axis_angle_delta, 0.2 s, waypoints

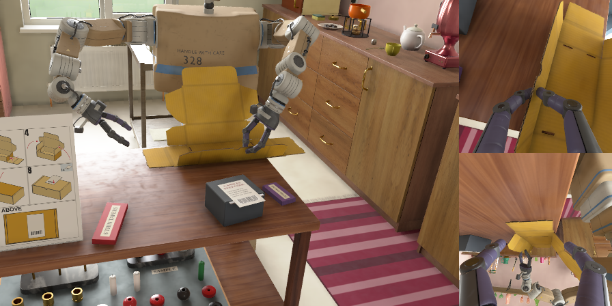R 489 -307 877, 2 79 -62, -100 3 0, 100, tips 0 -59 146, 0 58 147. L 562 71 858, 7 -48 -88, -87 -46 18, 0, tips 0 8 145, 0 -7 146. Base. Camera 1860 -244 1497, -88 18 -44, 16 98 6

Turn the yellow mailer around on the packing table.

right position: 0.0 0.0 0.0; rotation: 0.55 0.19 -0.82 0.3; gripper: 10.0; thumb: 0.0 -0.1 0.0; index: 0.0 0.0 0.0
left position: 0.0 0.1 -0.1; rotation: -0.13 0.61 0.78 0.5; thumb: 0.0 -2.0 -1.1; index: 0.0 2.9 -1.8
base: 0.0 0.0 0.0
